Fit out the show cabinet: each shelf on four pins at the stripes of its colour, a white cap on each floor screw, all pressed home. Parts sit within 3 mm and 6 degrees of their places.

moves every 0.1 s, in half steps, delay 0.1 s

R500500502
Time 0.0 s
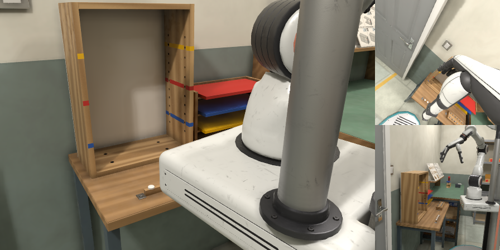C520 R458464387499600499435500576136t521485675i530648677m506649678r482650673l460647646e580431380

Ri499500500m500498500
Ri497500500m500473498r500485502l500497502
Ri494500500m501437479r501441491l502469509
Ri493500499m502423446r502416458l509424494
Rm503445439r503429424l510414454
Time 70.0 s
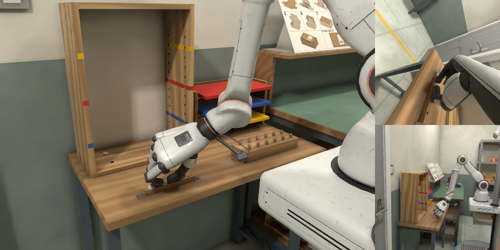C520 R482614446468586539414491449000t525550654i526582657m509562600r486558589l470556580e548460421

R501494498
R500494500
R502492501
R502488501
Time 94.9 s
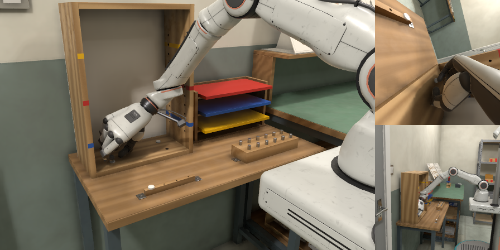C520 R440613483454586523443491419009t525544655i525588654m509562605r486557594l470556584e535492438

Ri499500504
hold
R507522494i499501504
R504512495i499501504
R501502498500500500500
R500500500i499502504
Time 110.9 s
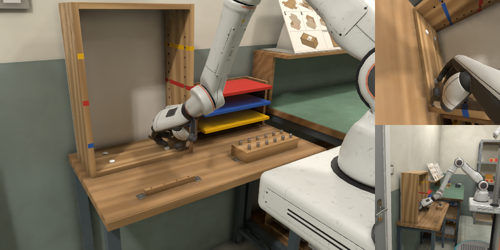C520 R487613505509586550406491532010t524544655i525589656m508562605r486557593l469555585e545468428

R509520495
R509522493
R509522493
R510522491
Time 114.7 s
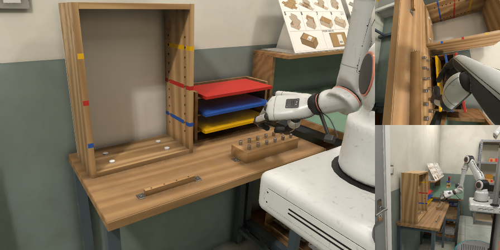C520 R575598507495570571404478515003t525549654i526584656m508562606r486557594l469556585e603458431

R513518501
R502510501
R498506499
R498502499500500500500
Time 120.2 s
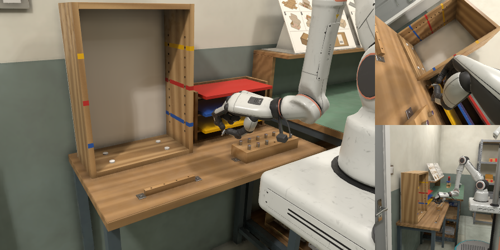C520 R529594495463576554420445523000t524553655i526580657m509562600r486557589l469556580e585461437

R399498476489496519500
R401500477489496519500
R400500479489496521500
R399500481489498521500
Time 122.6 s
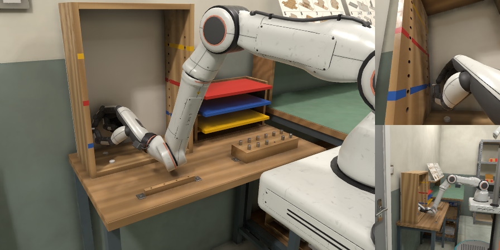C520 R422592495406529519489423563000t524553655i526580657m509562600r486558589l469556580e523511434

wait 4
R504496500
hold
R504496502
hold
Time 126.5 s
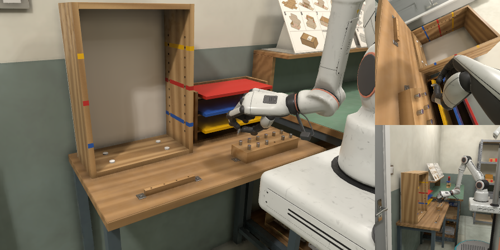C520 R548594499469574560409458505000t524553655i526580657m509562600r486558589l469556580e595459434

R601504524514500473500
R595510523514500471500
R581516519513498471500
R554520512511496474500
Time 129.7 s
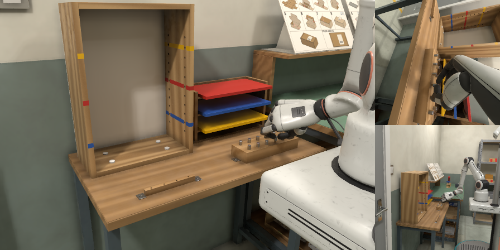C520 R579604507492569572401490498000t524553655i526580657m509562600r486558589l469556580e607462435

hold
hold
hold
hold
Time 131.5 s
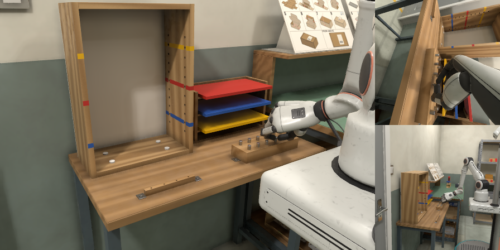C520 R579606507492569572401490498000t524553655i526580657m509562600r486558589l469556580e608463435

R500504500
hold
R499502497i500499500
Rt500501500
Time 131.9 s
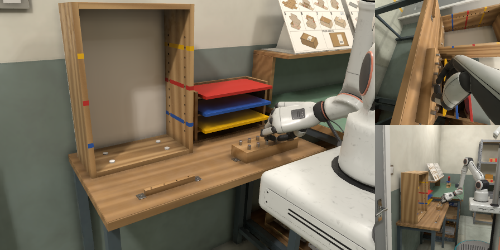C520 R579606507492569572401490498000t524553655i526580657m509562600r486558589l469556580e608464436

Rt500499500i500501500
Rt500498500
Rt500497500i500503500
Rt500496500i499504500m500500502r500500502l500500502
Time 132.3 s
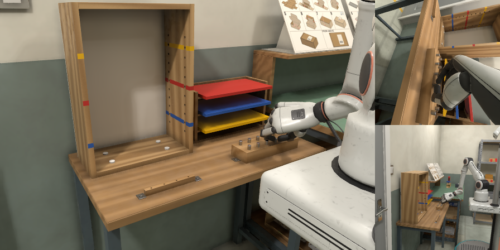C520 R579606507492569572401490498000t524552655i526581657m509562600r486558589l469556580e608464436

Rm500500503r500500503
Rm500500503l500500502
R500500500m500500503r500500503l501500502
R499498502499498506500
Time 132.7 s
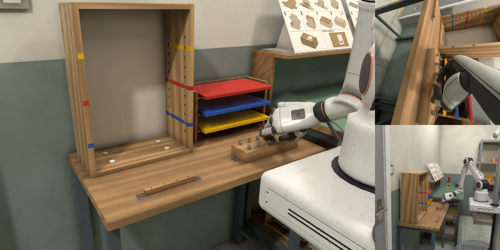C520 R579606507492569572401490498003t524549655i525585657m509562603r486557591l469556582e608464436

R501496503496498514500l501500502
R503496503495500517500
R500496504496500515500m499500501
R499498502
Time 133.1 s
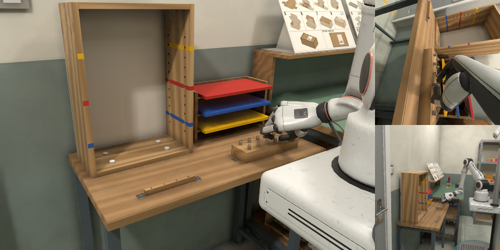C520 R579606508484570570402480498004t524549655i525585657m509562605r486557593l470556585e610466437

R500498500499500502500
hold
hold
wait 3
R501502498i501500500
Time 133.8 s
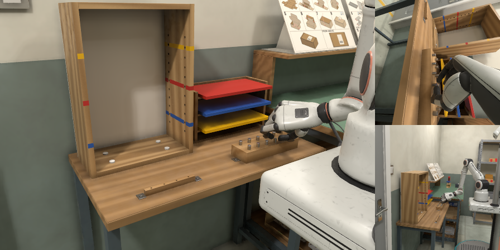C520 R578606508483570569402478498003t524549655i525585657m509562605r486557593l470556585e611467438

R501504498501500503500t500503500i501497500
R501502498t500505500i501495500
Ri500495500
Rt500504500i500494500
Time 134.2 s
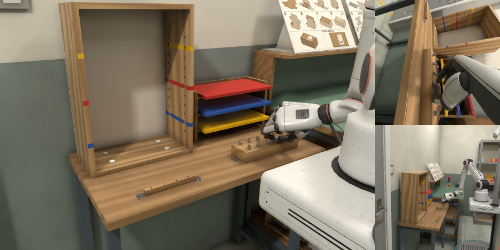C520 R579607508482570569403477498000t524552655i526582657m508562605r486557593l470556585e612468439

Rt500503500i499499500
Rt501500499i500498498
Rm500500498r500500498l500500498
Rt501501499i501496499m500500496r500500497l500500497
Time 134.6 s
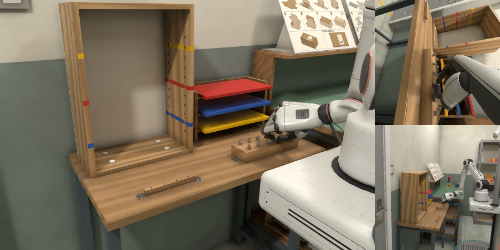C520 R579607508482570569403477498000t524553655i526581657m509562605r486557593l470556585e612468439

Rr500500496l500500497
Rm500500497l501500498
hold
hold
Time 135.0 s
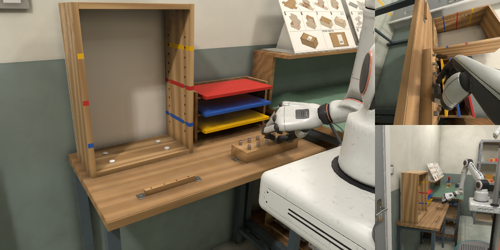C520 R578606508482570569403477498000t524553655i526580657m509562601r486557589l470556581e612468439

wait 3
R501498498
R501494498
R500492500
R500492500
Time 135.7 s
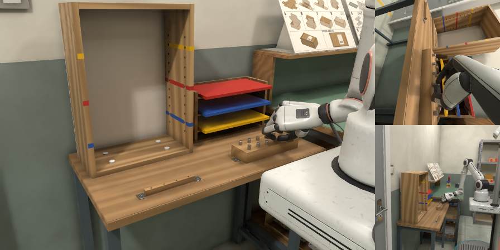C520 R579606508482570569403477498000t525553655i526579657m509562600r486557589l470556581e612468438

hold
hold
hold
hold
hold
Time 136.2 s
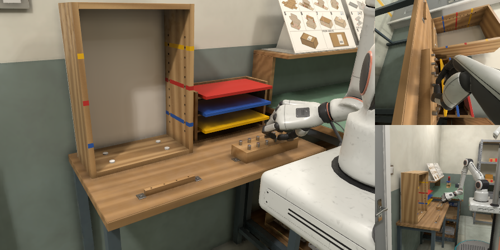C520 R579605508482570569403477498000t525553655i526579657m509562600r486557589l470556581e612467438

hold
R499492497
R498484499
R496474498497502503500
R488466497494502508500
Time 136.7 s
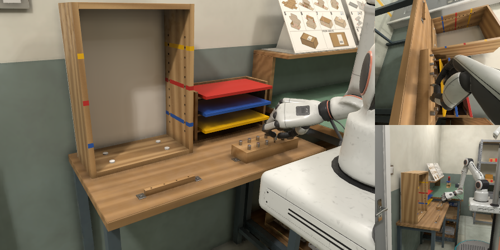C520 R578603508482570569403477498000t525553655i526579657m509562600r486557589l470556581e611466437

R463464491491504516500
R435468485488504523500
R413476480486502527500
R404484476487502525500
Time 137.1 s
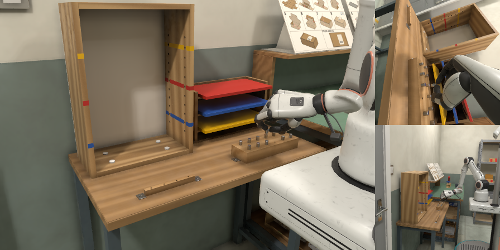C520 R568596505474572564407464503000t524553655i526579657m509562600r486557589l470556581e607462434

R399490472486500522500
R398492474489498521500
R398494474489498519500
R397496471489498519500
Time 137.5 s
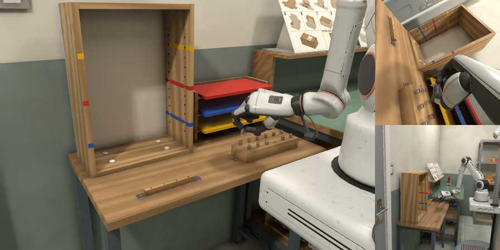C520 R545594500463574556414450508000t524553655i526579657m509562600r486557589l470556581e597462437

R397498471489498519500
R399500472488498519500
R398500474488498519500
R398500474489498519500
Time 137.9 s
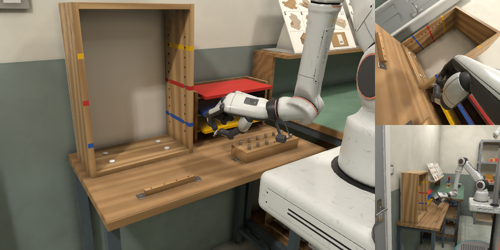C520 R522594494453574548421441513000t524553655i526579657m509562600r486557589l470556581e584464440

R397500476489498519500
R397502477488500519500
R398502480488500519500
R396502484488500519500
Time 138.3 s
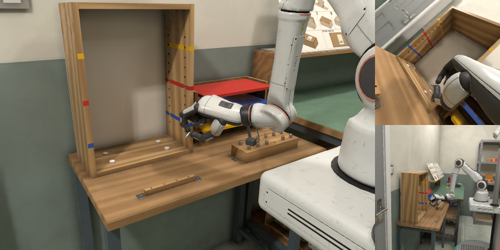C520 R499594489443571541429432519000t525553655i526579657m509562600r486557589l470556581e569469441

R395500492487500520500
R395500496486502522500
R397500506486502522500
R396500514485502524500
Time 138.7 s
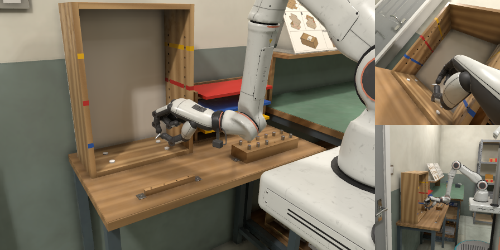C520 R475594487433566534440425527000t525553655i526579657m509562600r486557589l470556581e554476440

R398500519483504525500
R397500523482506527500
R399500527482506527500
R401500527481506529500
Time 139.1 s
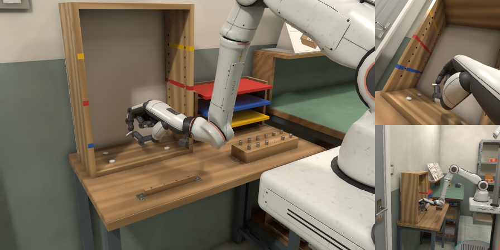C520 R451594491422556526455420539000t524553655i526579657m509562600r486557589l470556581e540486439

R404500526480506531500
R412502523480508531500
R426502516479508528500
R440502509480506526500
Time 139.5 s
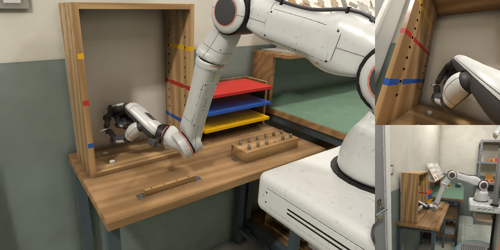C520 R430593496412542521475419553000t524553655i526579657m509562600r486557589l470556581e529501437

R457502503485506524500
R470504498488504517500
R485502496494502508500
R490498493498502504500
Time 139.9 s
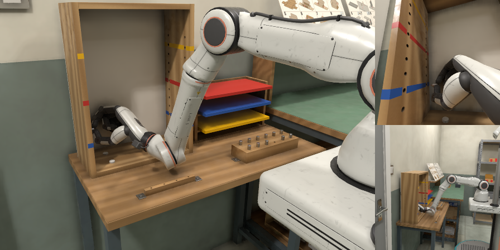C520 R421593497407530519487423562000t524553655i526579657m509562600r486557589l470556581e523512435

R494498493
hold
hold
hold
hold
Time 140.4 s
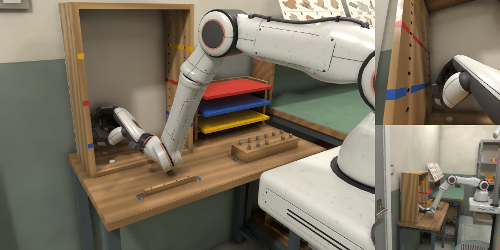C520 R419593496407530519488423563000t524553655i526579657m509562600r486557589l470556581e522513433

hold
hold
R504496500
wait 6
R500492500504494495500t499505498i500496498m500500499r500501499l500500499
R497488501507490490500t500509495i501492495m500501497r500501497l500501497
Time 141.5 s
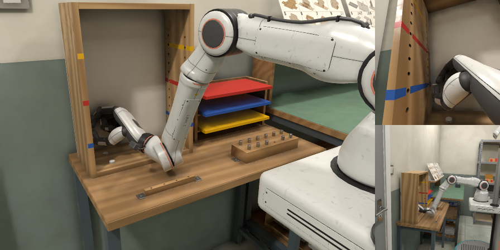C520 R419593495407530519488423562000t524553655i526579657m509562600r486557589l470556581e522512433

R497490501506492492500t501513493i502488493m500500496r500500496l500501497
R497496497m500500496r499501496l501501497
R495498496t502513494m500500496r499501496l501501497
R494496493t501509496i502492496m500500496r500501496l500501497
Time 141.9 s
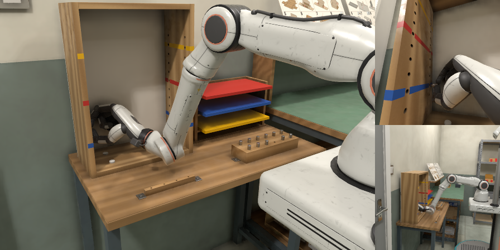C520 R418592495407534516481422559000t524553655i526579657m509562596r486558585l470557577e523510435

R492498492t501507497i501494497m500500496r500501496l500501497
R492498492m500501496r500501497l500501497
R492498492r499502498
R491498490t501508496i501492496m500502498r499502498
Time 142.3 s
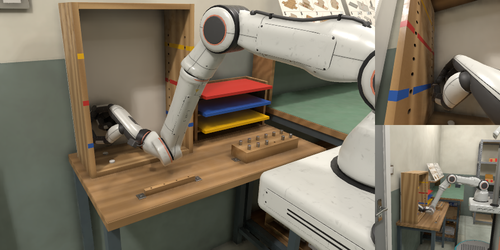C520 R417592494407534516481422559000t523553655i526579657m509563591r486559581l469559573e523511434

Rt502509496i502491495
R494498493t503510495i502490494
Rt503511495i502488494
Rt503513494i503487493
Rt503516492i503484491
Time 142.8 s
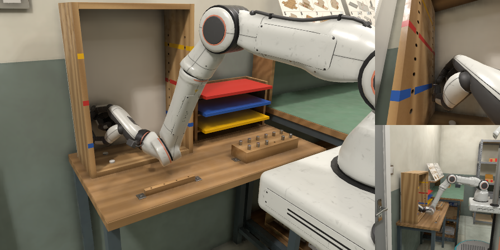C520 R416592494407534516482422559000t523553654i526579657m509564589r485561580l469559573e522511433

R492498492t505524487i505477485m500499501
R489498491t505526485i505475483
R486498487m501500500
R484498487m500501499
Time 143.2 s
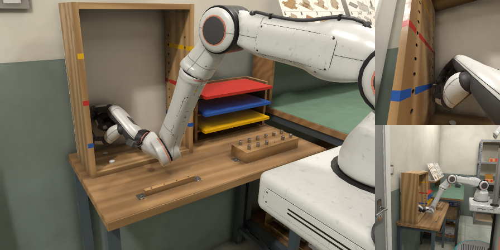C520 R416592494407534516482422559000t523554654i526579657m509563590r485561580l469559573e522511433

R486498487i505474483
R487498486
hold
hold
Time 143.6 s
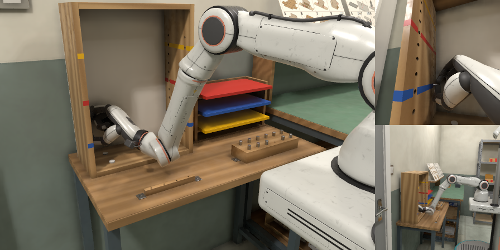C520 R415592493407534516482422559000t522554654i526580658m509564589r485561580l469559573e521511433

R496498494500500500500t505520490i505480488
R502496501t501507497i501493496
R504496502t500499500i500501500
R506498502t500498500
R511498505t500498500i500502500
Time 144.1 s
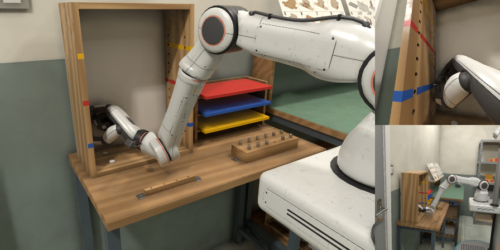C520 R415592493407534516482422559000t522554654i526580657m509564589r485561580l469559573e522511433

R519502506t500497500i500503500
R521508502498500499500t500494500i499507500m500499503r500499502l500499502
R515514496496500498500t502493500i499508499m500498509r500499505
R506514492496500498500m500497511r500498505l501497507
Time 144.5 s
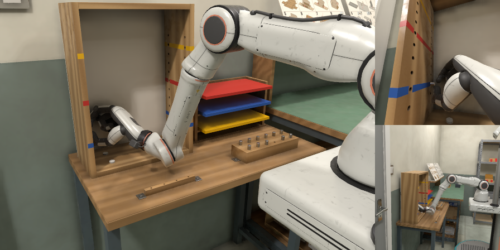C520 R418594494408535516481422560004t522549654i525585658m509564591r486560581l469558574e523511434

R500510489496500498500i500502499m500499510r500498510l501499505
R497502492m500500507l501499503
R494498493m500500503r500499507l501500502
R491498492t501500500m500500503l500500502
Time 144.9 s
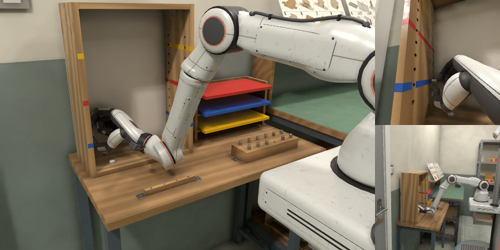C520 R418596493408536515481424562009t524545654i525589657m509562603r486557591l469557579e522511433

R487498490l500500502
R482498486r500500501l500500502
R481498483l501500502
R481498483i500500502l501500502
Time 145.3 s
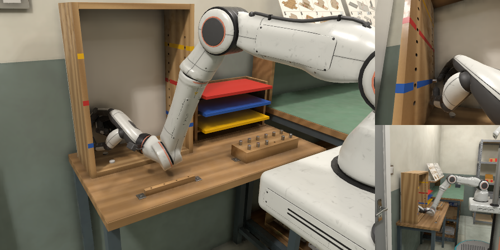C520 R417596493408535516482424563009t524545654i525589655m509561605r486557594l469556582e521511433

Ri500499503l501500502
hold
Rl501499501
R483498484i500499503
R492498492503498499500i500499504
R502496501500500500500
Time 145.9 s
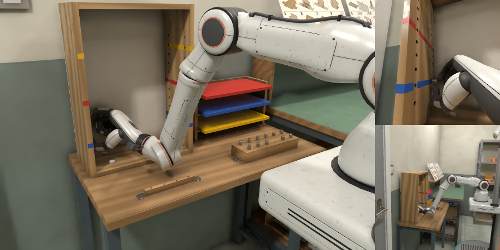C520 R417596492408535516482424563009t524545654i525589655m509561605r486557594l470556584e521512432

R507498505
R508498506501500498500t500502500i500497501
R519498511504500495500i500496498
R534494512508500492500t500506498i501492495m500500497r500500497l500500498
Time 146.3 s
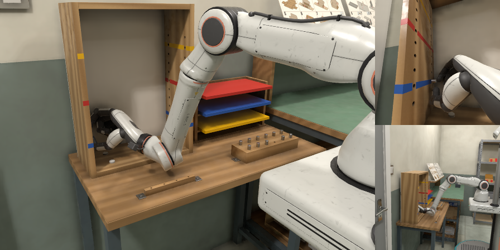C520 R418596493408535516483424563008t524545654i525588659m509561605r486557594l470555584e522511433

R548494510511498485500t501510496i502489494m500500495r500500496l501500496
R556492500516496478500t500499500i500501500m500500501r500500501l500500501
R575492493520496474500t500498502r500500502
R587492485521496472500i499506503
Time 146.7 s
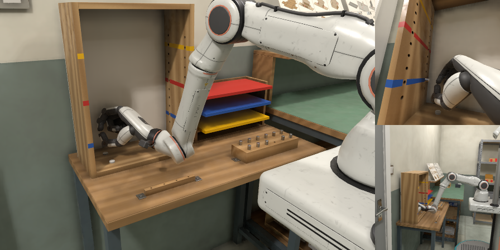C520 R428596495412543519474422556000t525552652i526579654m509561601r486557591l470555582e527504436

R595494482521494472500
R599494477518494473500
R600496475517494475500
R600496475517494477500
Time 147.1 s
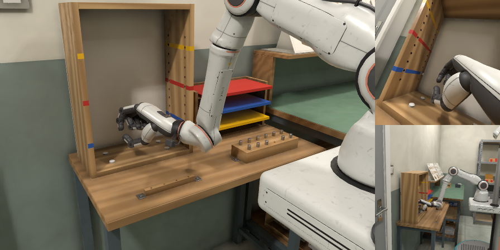C520 R448596492422557525456421543003t525549655i526584657m509561605r486557594l470555585e537490439

R602496476517494477500
R601496478516494478500
R601496482514496478500
R603496488514496478500
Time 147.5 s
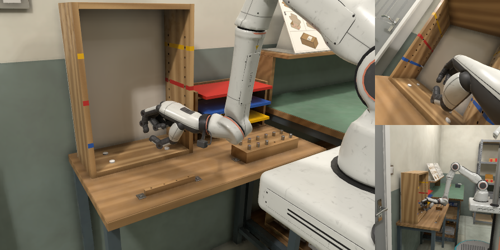C520 R471595487432566531442425531003t525549655i526584657m509561605r486557594l470555585e549478440

R603496494513496480500
R602496500513498480500
R602496505513498480500
R603496509513498480500
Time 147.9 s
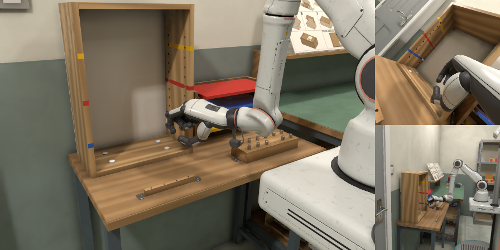C520 R493595486442572538430432523003t525549655i526584657m509561605r486557594l470555585e563470440

R599496512513498480500
R600496515513498480500
R600498515513500480500
R601498517513500480500
